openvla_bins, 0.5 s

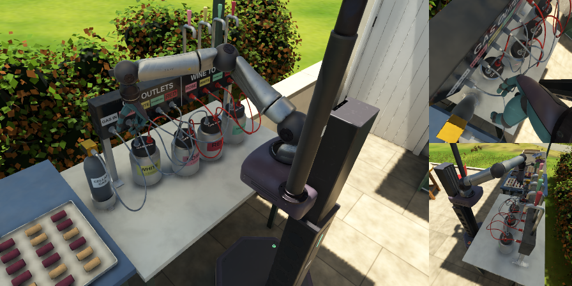R -328 -50 1065, -49 83 25, 55 8 83, 45, tips 15 17 124, 24 77 126, 6 77 125, -10 40 66, -22 39 59. Base. Camera 993, 5 -78 -62

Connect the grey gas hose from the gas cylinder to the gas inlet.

181 149 73 128 128 128 120 128 128 128 128 128 128 128 128 128 128 128 128 128 128 128 128 128 128
